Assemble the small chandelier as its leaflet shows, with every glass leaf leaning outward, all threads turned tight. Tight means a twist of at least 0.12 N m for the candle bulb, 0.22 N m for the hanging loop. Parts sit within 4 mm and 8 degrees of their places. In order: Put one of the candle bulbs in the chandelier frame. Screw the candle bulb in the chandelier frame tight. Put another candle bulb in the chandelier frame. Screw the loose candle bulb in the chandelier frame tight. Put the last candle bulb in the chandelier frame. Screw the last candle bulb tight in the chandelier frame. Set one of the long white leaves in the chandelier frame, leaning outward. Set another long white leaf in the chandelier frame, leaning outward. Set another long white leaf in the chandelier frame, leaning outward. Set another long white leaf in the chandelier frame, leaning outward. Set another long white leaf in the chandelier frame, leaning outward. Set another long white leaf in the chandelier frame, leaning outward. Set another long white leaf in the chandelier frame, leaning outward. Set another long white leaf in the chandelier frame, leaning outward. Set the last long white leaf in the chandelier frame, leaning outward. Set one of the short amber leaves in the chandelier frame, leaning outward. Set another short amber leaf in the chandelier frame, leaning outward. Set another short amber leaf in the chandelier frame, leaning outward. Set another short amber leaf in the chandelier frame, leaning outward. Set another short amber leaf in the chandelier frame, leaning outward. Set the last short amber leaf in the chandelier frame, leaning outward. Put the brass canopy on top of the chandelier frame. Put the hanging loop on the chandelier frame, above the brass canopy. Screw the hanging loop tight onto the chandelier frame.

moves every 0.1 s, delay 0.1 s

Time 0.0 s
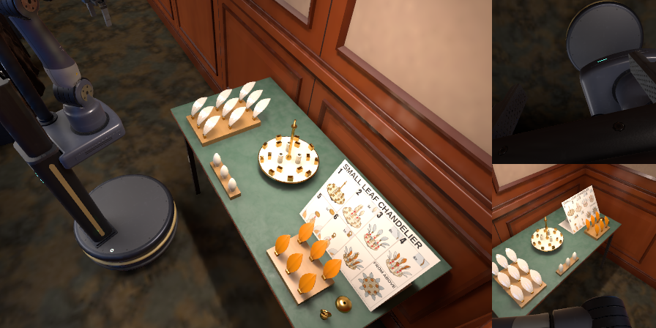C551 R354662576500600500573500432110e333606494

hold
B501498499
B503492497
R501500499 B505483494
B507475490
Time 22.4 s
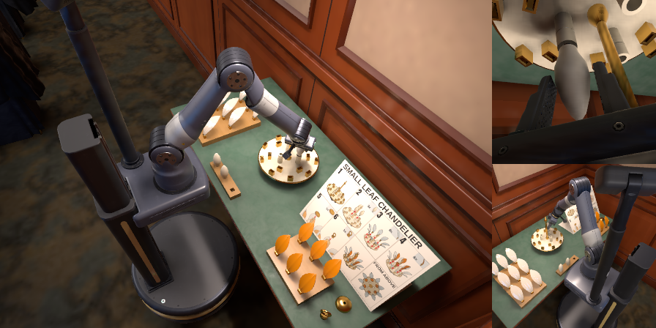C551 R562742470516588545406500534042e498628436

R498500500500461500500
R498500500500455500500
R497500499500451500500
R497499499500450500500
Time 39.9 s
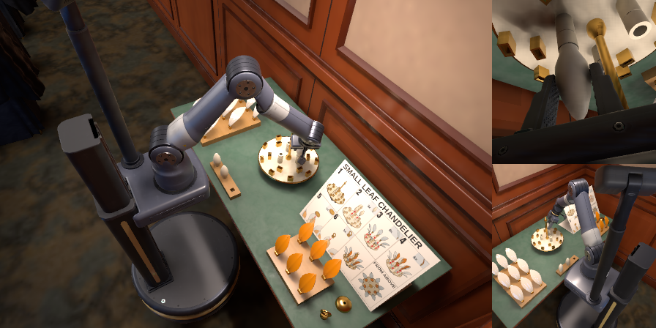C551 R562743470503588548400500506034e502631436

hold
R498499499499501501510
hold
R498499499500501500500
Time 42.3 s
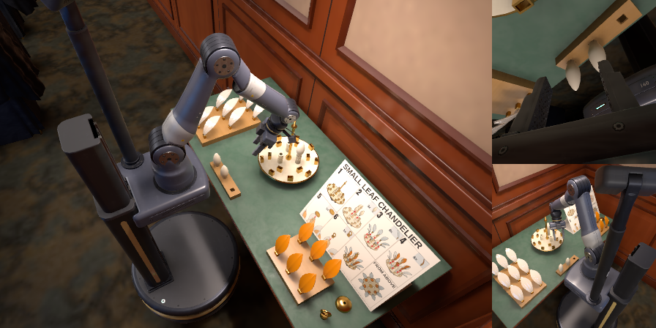C551 R509735461454588496507500400052e483619446

R462512495499460500500
R464513496499460500500
R464515497500460501500
R466517496500463501500
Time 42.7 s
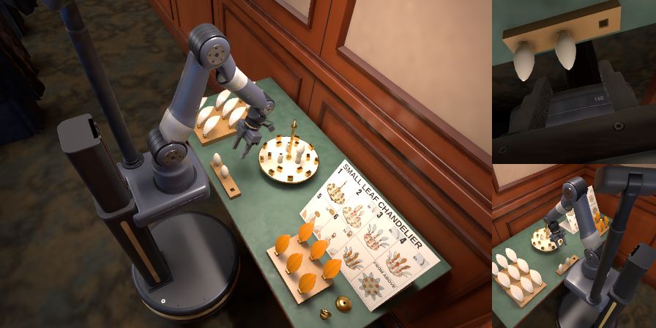C551 R493741459465588469564499423052e476617455

R476521495501475500500
R487523495501488500500
R495516496
hold
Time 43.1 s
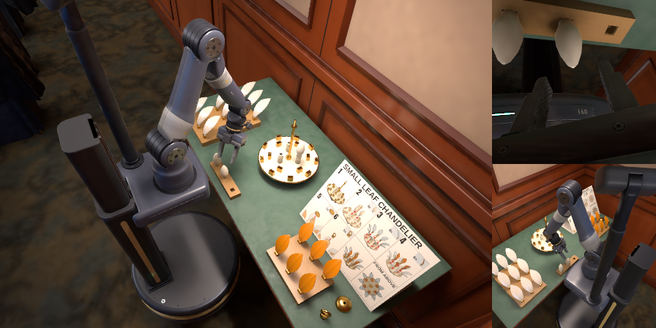C551 R484750457476588460585500448052e476620462

hold
hold
R498509498500500500500
R497519496
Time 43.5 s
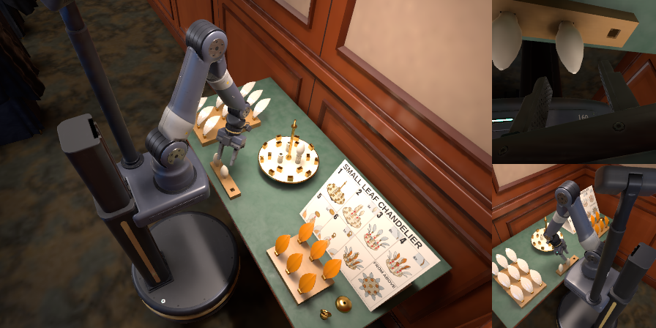C551 R484751457476588460585500447052e477621462

R496524494
R496524494
R497522495
R498518496500500500468
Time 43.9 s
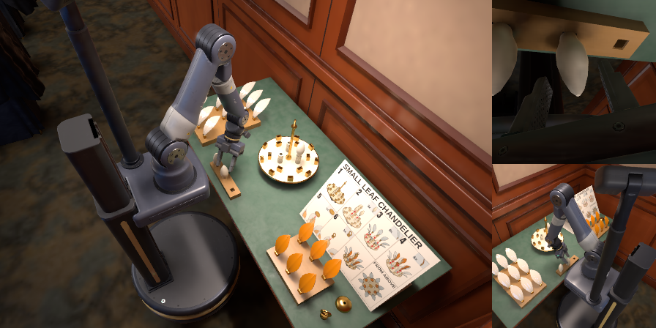C551 R482761455475588460585500448052e484628468

R499510497
R499503498
hold
hold
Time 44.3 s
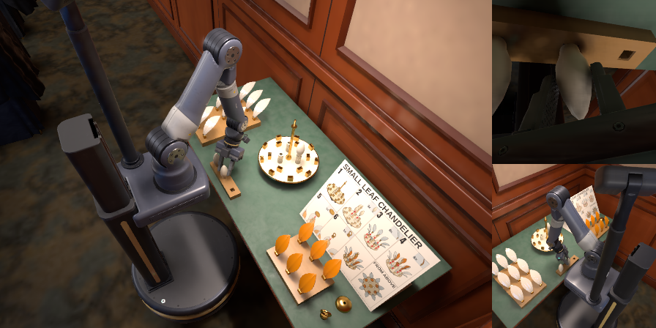C551 R482765454475588460585500447034e486630469

hold
R500498500
R500487500
R500476500
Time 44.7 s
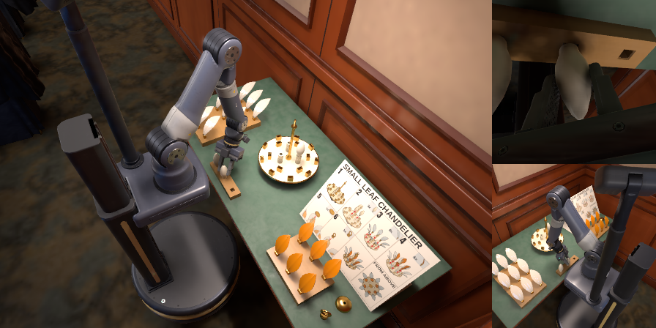C551 R482763454476588459585500448034e485628468

R501468500
R504467500500498500500
R518471506500491500500
R533477513500483500500
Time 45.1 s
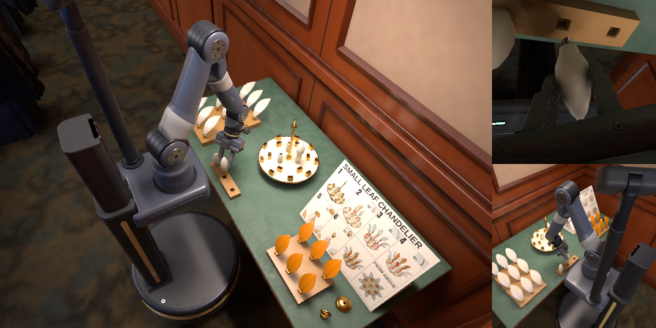C551 R485749456478589459588500453034e475619460

R545482518500477500500
R552485520500473500500
R555486522499472500500
R555486522500472500500
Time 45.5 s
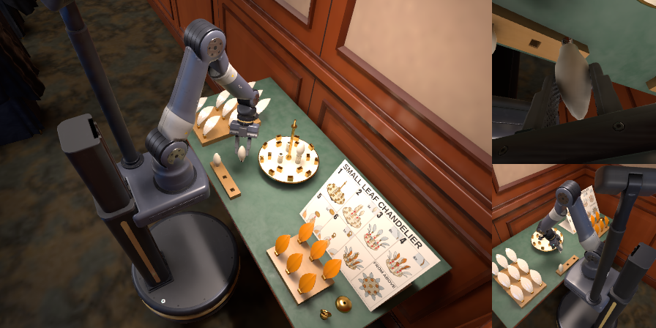C551 R507742465495588453599500489034e476620462

R555486523500471499500
R554486523500471499500
R555486524500471499500
R555486523501472499500
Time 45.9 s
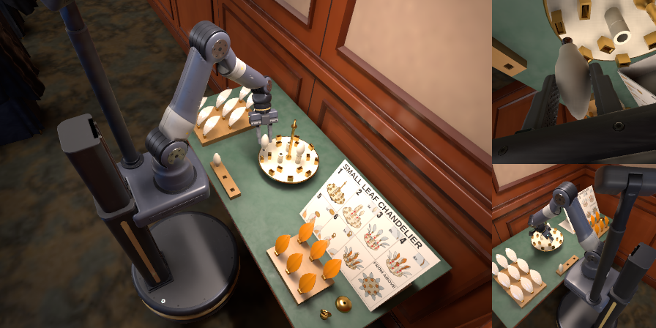C551 R531736475515588455595500532034e479622464

R553487523501472500500
R550489523500474500500
R536500516500481499500
R520512509501489499500
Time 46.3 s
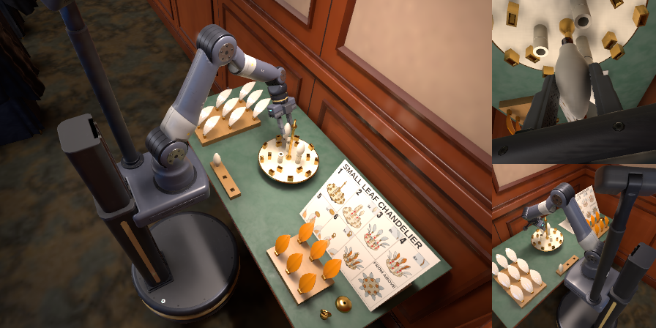C551 R551732485529588463577501563034e484626466

R508511503501495499500
hold
R499500499
hold
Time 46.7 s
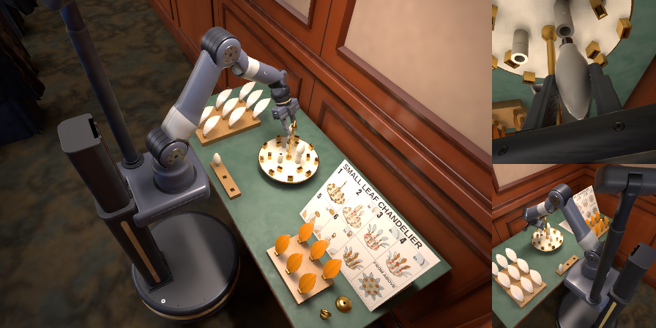C551 R554735486532588465575499567034e485628467

R499500499500498500500
R500501499500490500500
R500501499500481500500
R500502499500474500500
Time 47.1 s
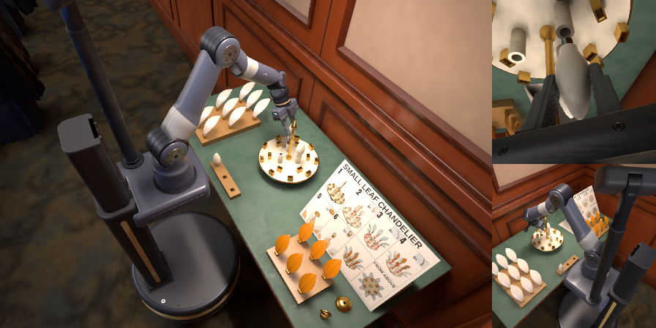C551 R554736486537588470564500577034e484626465

R499503500500471499500
R499503501500470499500
R499503501500472499500
R500505500501481500500
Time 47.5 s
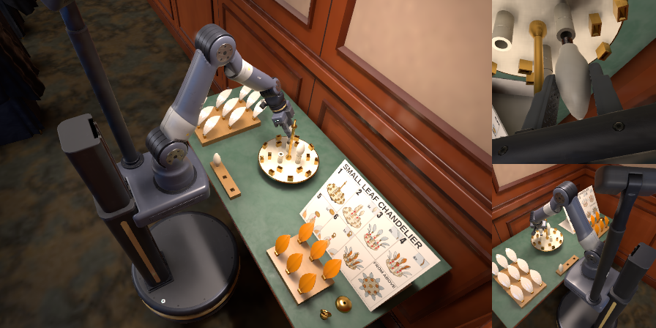C551 R554737486547588488525500597034e482622461

R499507499501490500500
R499510499
R499510499
R499507499
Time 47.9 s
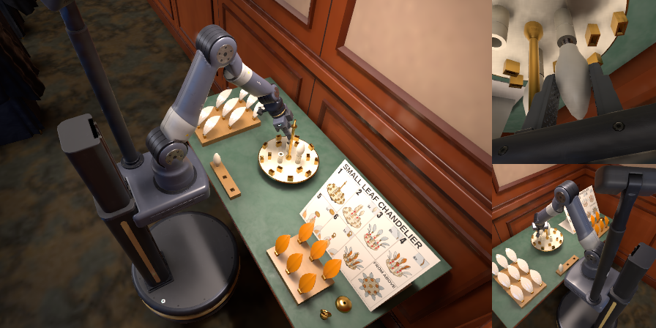C551 R554741486548587493516499599034e483623460

hold
hold
R499503499500510501500
R499503499500522501500
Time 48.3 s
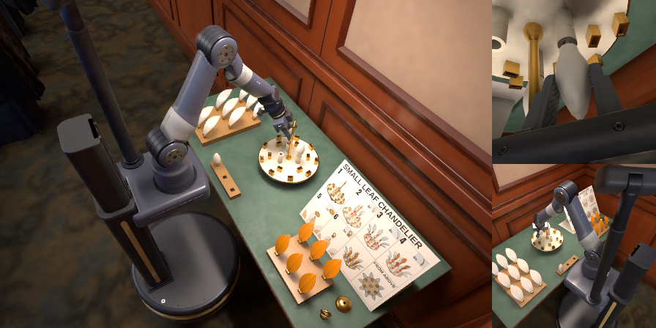C551 R554741486548587490521499598034e483624461

R499504499500532501500
R499504498500538500500
R499504498500541500500
R499504498501543500500
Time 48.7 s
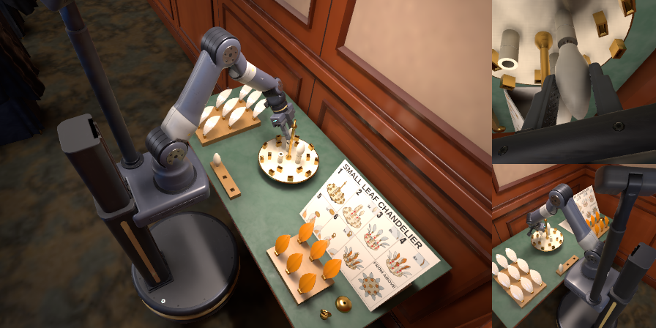C551 R554741486536587467568500573034e487630468

R498504498501543500500
R498504498500542500500
R498504498500542499500
R498504499501542499500
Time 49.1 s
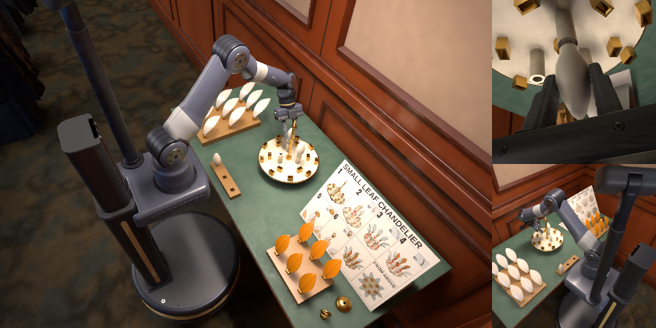C551 R553741485509588453598500518034e494639472

R498504499501543500500
R498504499501543499500
R498504499500543499500
R498504499500542499500
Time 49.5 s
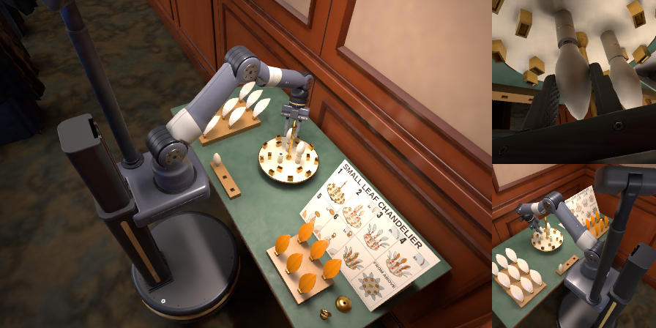C551 R552741485479588457590500456034e503648471

R498504499500542499500
R498504500500542499500
R498504500500542499500
R498504500500541500500
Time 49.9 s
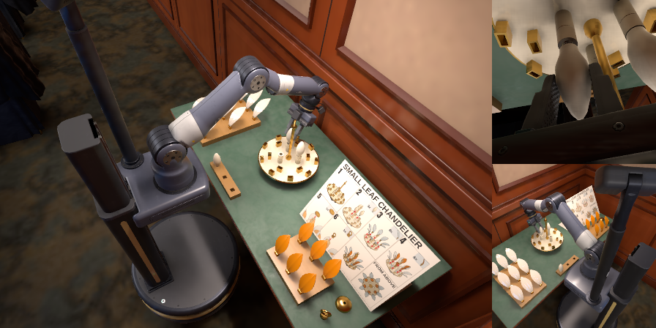C551 R552741486458588478547500412034e509652465

R499504500500535500500
R499504500499527500510
R499502499499515500509
R499500499
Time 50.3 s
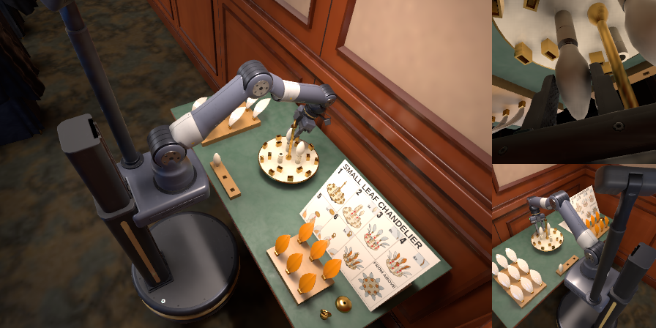C551 R552742486452587495510500400043e511652460

R499496500500501499500
R499497500500499499500
R499498499500491500500
R499499499500482500500
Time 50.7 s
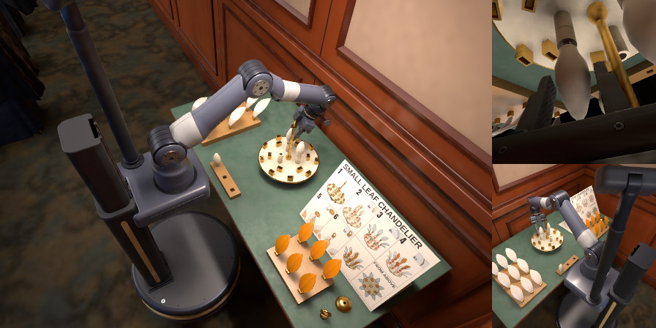C551 R552741486453588493514500401043e511651460

R499500499500470500500
R500500498500461500500
R500499498500454500500
R500499498500451500500
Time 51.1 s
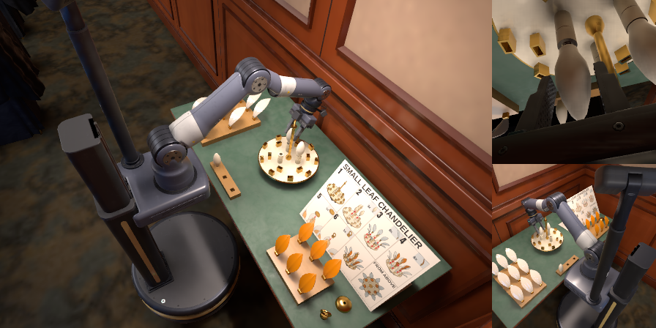C551 R552741486464588469564500423043e508651467

R501499498500450500500
R501499499500450500500
R501499499500450500500
R501499499500450500500
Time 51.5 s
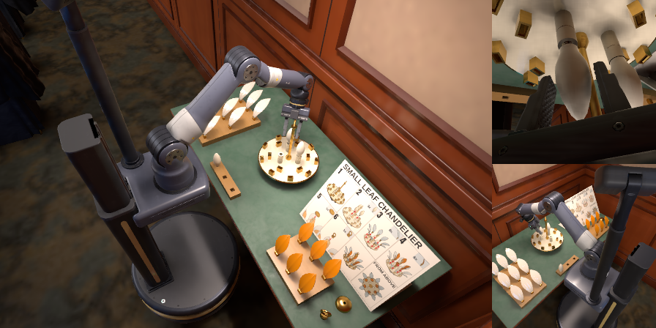C551 R553741485495588452599500488043e499643472

R501499500500450499500
R501499500500451499500
R501499500500451500500
R501499500500451500500
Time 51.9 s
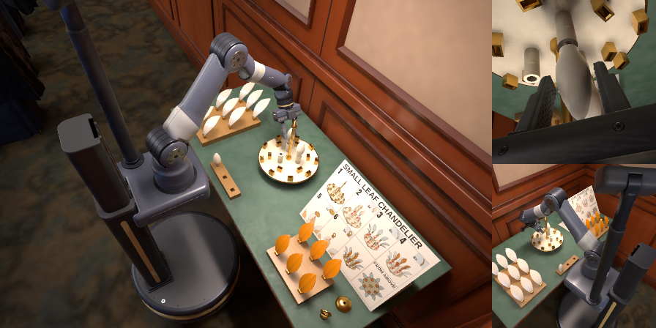C551 R554741485529588462580500560043e489632470

R500499501501453500500
R500499501501457500500
R500499500500466500500
R500499500500476500478
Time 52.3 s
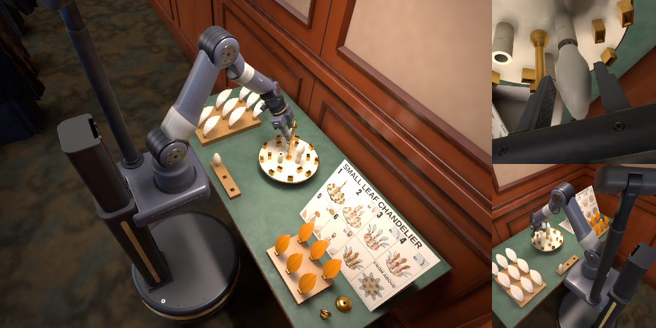C551 R554741486546588486529500596043e484625463

R500499500500487500500
hold
hold
R500500500501502500500
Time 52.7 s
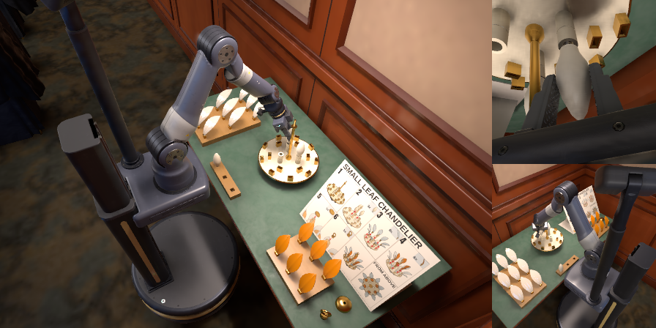C551 R554741486548588492518500598034e483624461

R500500499501510500500
R500500499500521500500
R500500498500532500500
R499500498501541500500
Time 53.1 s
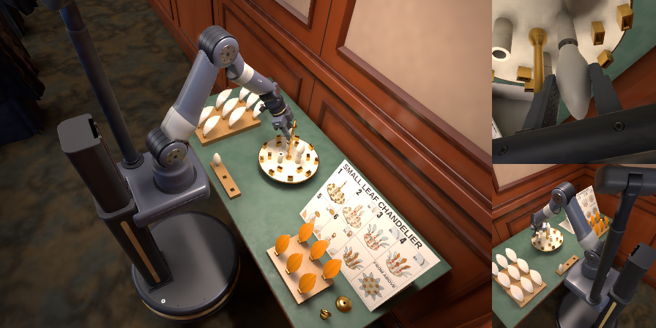C551 R554741486543588478546500589034e485626465

R499500498501546499500
R499500498500548499500
R499500498500549499500
R499500498500549499500
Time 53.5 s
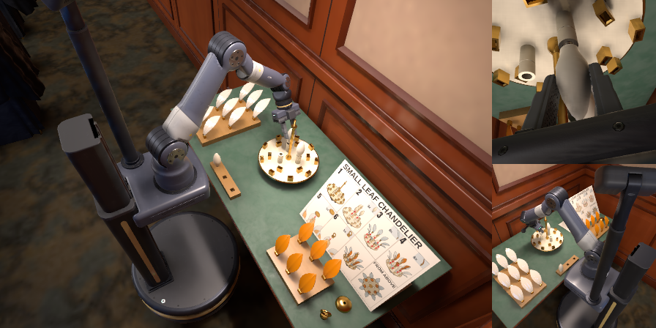C551 R553741486518588456593500538034e492636471

R498500498500548499500
R498500498500548498500
R498500498500548498500
R498500498500549499500
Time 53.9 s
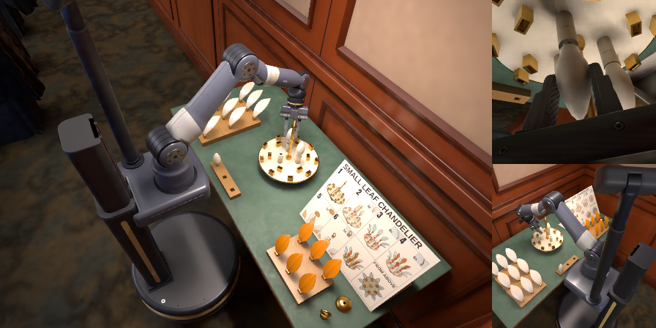C551 R553741486484588455594500466034e502647472

R498500499500549499500
R498500499499547499500
R498500499499547499500
R498500499499544499500
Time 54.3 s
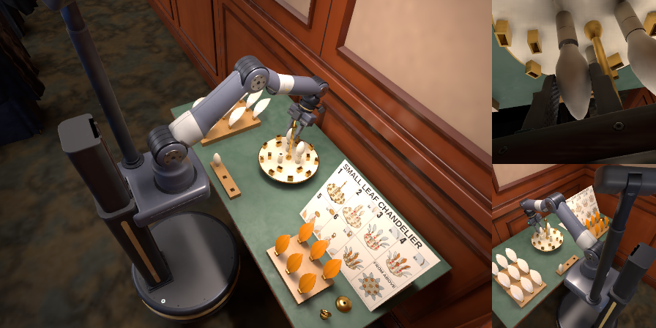C551 R552741486458588478548501412034e509652465

R498500499499536500500
R498500499499527500510
R498500499499515500509
hold
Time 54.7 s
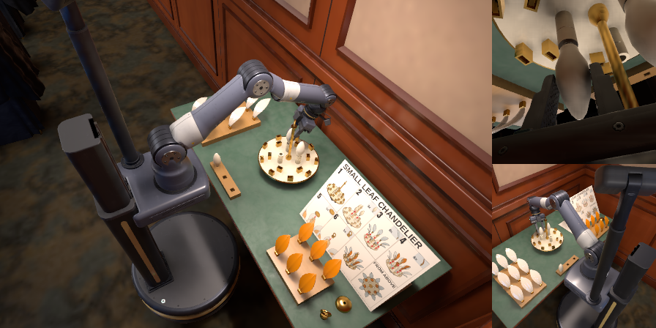C551 R552741486452588496509500400043e511651460

hold
hold
hold
R499500499500491500500
R500500499500480500500
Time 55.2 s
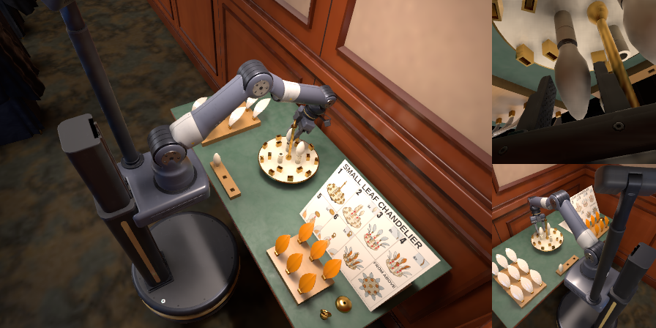C551 R552742486452588495510500401043e511651460

R500499499500469500500
R500499498500461500500
R500499498500455500500
R500499498500451500500
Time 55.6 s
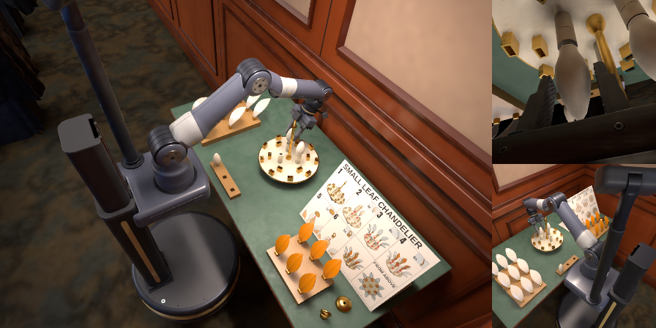C551 R552742486461588473557500418043e508652467

R500499498500451499500
R501499499500451499500
R501499499500450500500
R501499499500450500500
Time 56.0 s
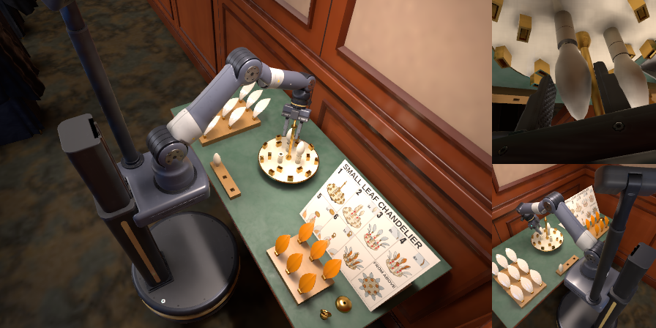C551 R553742485490588453598499479043e499643472

R501499499500450500500
R501499500500450500500
R501499501500450500500
R501498501500451500500
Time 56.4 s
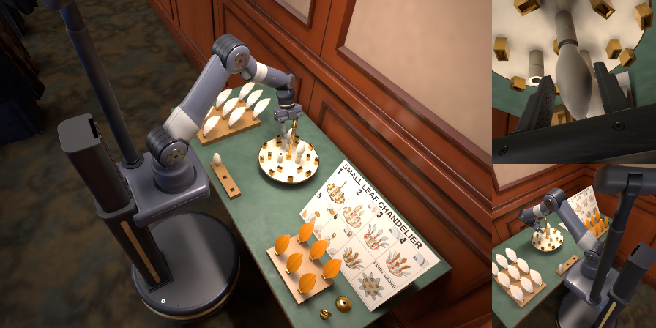C551 R553742485525588459585500553043e489632470

R500499500501453500500
R500499500501457500500
R500499500501466500500
R500499501500476500478
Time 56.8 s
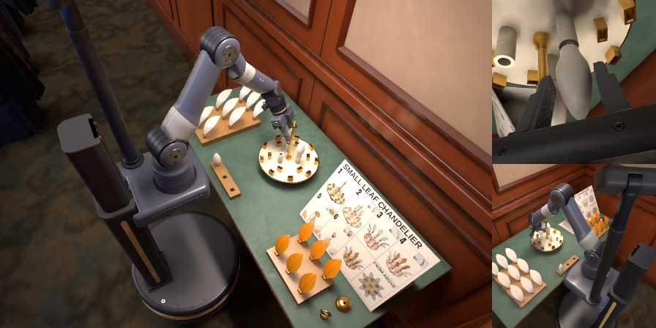C551 R554742486545588484533500594043e484625462

R500499500500488499500
hold
R500500500501500500500
R500500500500502500500
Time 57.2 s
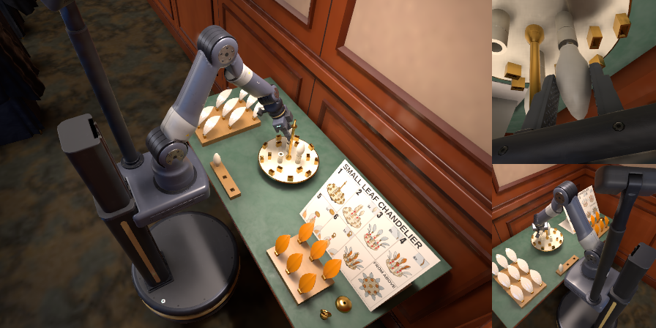C551 R554742486548587492518500598034e483624461

R500500499500510500500
R500500499501520500500
R500500498500532500500
R500500498501541500500
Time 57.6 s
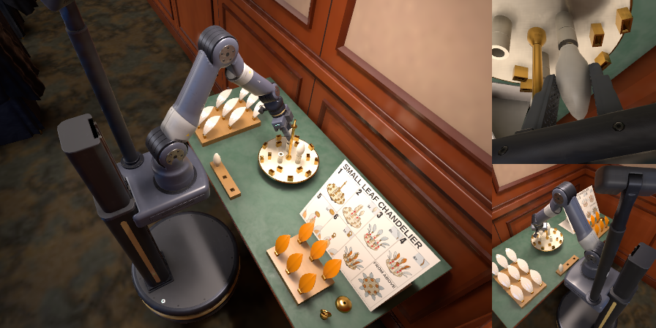C551 R554742486544588482538500592034e485627465

R499500498501546499500
R499500498500548499500
R499500497500549499500
R499500497500549499500
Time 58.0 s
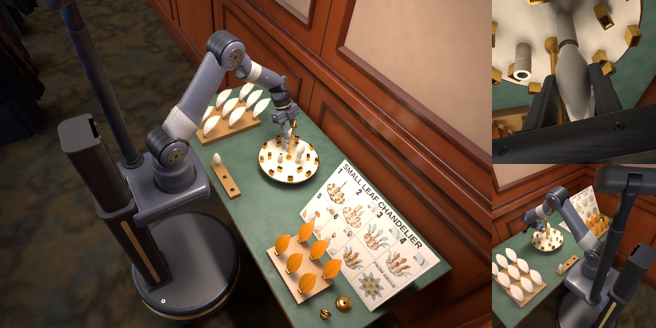C551 R553742486522588457589500546034e492636471

R498500498500548499500
R498500498500548498500
R498500498500549499500
R498500498500549499500
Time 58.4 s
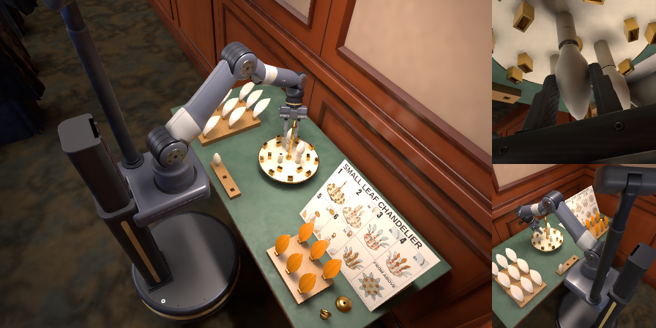C551 R553742486488588454597500475034e502647472

R498500498499549499500
R498501499499548499500
R497501499499547499500
R498501499499545499500
